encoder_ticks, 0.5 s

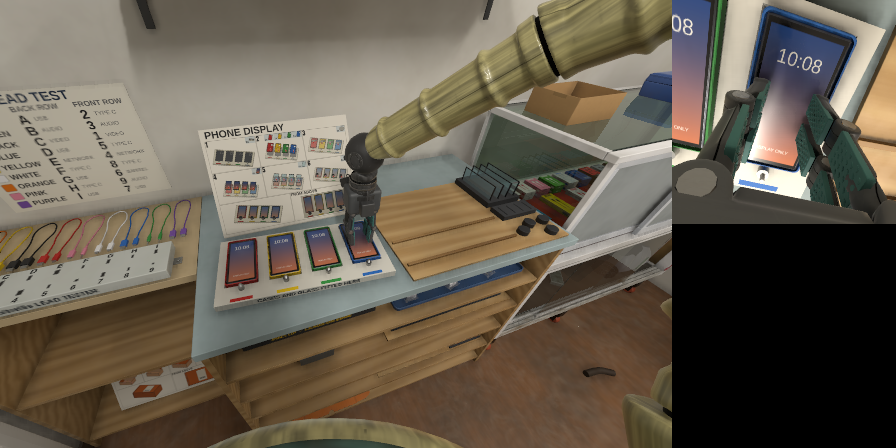R joints 137 17 36 111 -49 -50 41, 675 -59 901, 0 0 -100, 24 -97 0, 37. Torso joints 534. Base. Camera 135 1 1392, 76 0 -65, 1 -100 0
3602,2246,2454,3308,1488,1483,2517,37,534,0,0,2048

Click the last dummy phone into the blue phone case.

3595,2243,2451,3307,1486,1492,2518,37,534,0,0,2048
